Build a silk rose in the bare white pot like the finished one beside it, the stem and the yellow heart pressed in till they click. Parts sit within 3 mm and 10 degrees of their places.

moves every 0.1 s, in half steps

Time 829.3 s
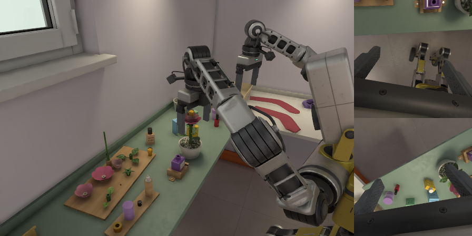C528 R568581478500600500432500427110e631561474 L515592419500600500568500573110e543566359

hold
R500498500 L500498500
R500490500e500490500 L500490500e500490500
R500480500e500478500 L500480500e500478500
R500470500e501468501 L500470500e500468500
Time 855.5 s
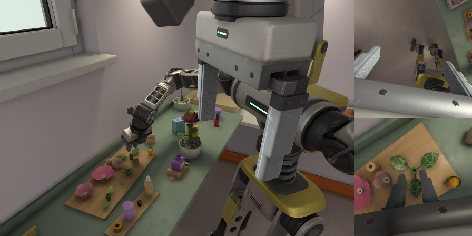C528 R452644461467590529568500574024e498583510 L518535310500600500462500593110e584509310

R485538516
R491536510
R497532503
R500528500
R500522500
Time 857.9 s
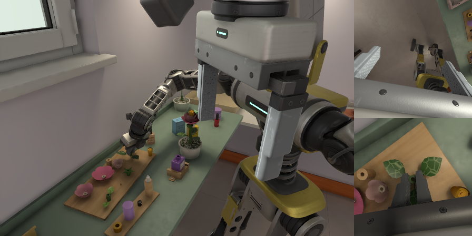C528 R450649463467590529567500574012e499585510 L518535310500600500462500593110e584509310

R508450518
R516448542
R530450565
R538454580
R543458590501500499497
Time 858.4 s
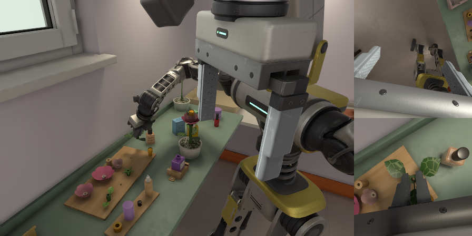C528 R457636479467590530567500574011e510574521 L518535310500600500462500593110e584509310

R543464595
R543470595
R545474597
R545474597e607434521
R545472597500500500500e605442509
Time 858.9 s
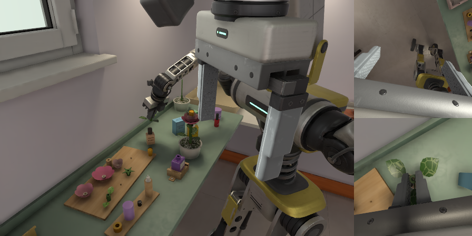C528 R469628505468590530567500574010e537555532 L518535310500600500462500593110e584509310

R545472597e603446499
R545474597e597452491
R545474597
R543474598
R545474597
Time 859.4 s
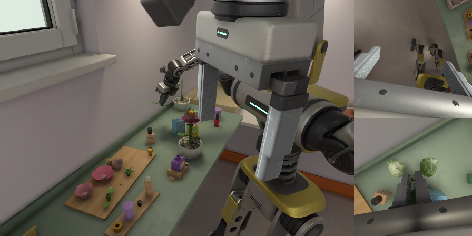C528 R481621532468590530567500574010e562543529 L518535310500600500462500593110e584509310

R545472597
R545472597
R545474597e546500485
R545474597e542510489
R545474597
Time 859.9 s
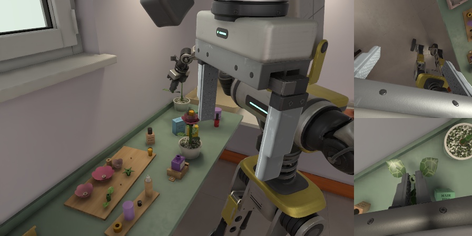C528 R493613559468590530568500574010e576541524 L518535310500600500462500593110e584509310

R545474597
R545474597
R543474595
R542474591
R538476583
